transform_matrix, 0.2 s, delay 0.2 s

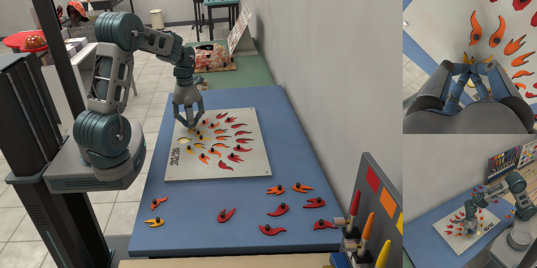R 341 190 53, 0 0 -100, 21 -98 0, 6, tips 0 -12 157, 13 0 157, 0 12 158, -12 0 157. Base. Camera 459 -831 642, -7 84 -53, 100 2 -9
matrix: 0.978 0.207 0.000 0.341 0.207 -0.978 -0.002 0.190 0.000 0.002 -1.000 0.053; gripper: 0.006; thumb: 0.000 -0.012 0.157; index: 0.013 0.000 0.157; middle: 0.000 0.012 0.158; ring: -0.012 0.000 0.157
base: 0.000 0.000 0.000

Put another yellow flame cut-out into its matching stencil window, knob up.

matrix: 0.980 0.201 -0.005 0.340 0.201 -0.980 -0.002 0.190 -0.006 0.000 -1.000 0.045; gripper: 0.000; thumb: 0.000 -0.001 0.151; index: -0.004 0.000 0.147; middle: 0.000 -0.006 0.147; ring: 0.004 0.000 0.148
